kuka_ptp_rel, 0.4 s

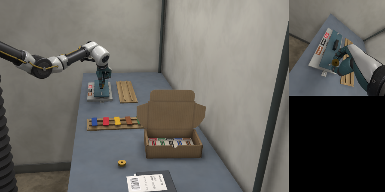R joints 50 1 54 26 -77 -44, 655 -167 94, 0 0 -100, 73 69 0, 24, tips 15 26 124, 24 65 126, 6 65 125, -10 41 60, -22 40 55. Torso joints 421. Base. Camera -321 -1393 652, 68 63 -37, 69 -73 3

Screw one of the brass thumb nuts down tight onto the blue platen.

PTP_REL {A1 -0.05, A2 0.01, A3 0.10, A4 0.01, A5 -0.04, A6 0.01}
GRIP(7.9)
SET_thumb({thumb_x 1.0, thumb_y 12.9, thumb_z -3.6})
SET_index({index_x -0.7, index_y -5.7, index_z -1.5})
SET_middle({middle_x 0.0, middle_y -5.1, middle_z -1.4})
SET_ring({ring_x 0.1, ring_y 0.5, ring_z -1.7})
SET_little({little_x 0.7, little_y 1.0, little_z -1.6})
